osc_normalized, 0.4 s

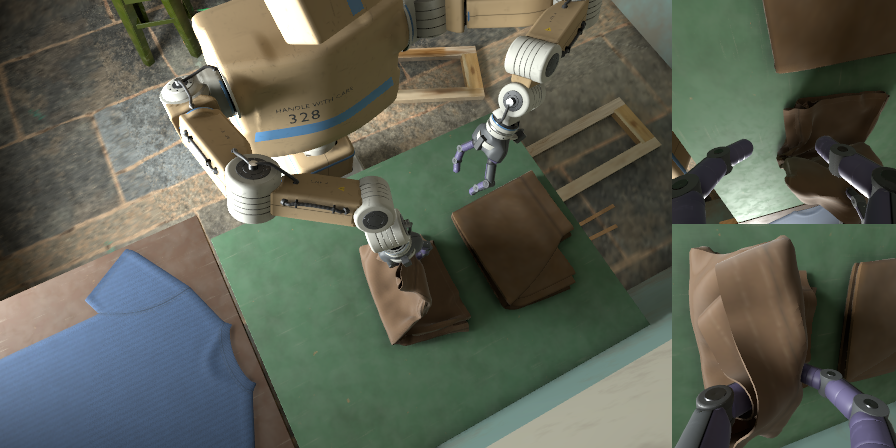R 481 21 170, 13 32 -94, 8 94 33, 2, tips 0 -1 143, 0 18 145. L 372 222 199, 17 -34 -92, 98 -5 20, 53, tips 0 35 146, 0 -34 147. Base. Camera 635 -254 1159, -29 15 -94, 44 90 1

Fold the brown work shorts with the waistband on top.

[0.019, 0.201, -0.179, 0.085, -0.029, 0.001, 1.00, 0.000, 0.000, 0.000, 0.000, 0.000, 0.000, 0.000, 0.000, 0.000, 0.000, 0.000, 0.000, 0.16, 0.000, 0.000, 0.000, 0.000, 0.000, 0.000, 0.000, 0.000, 0.000]
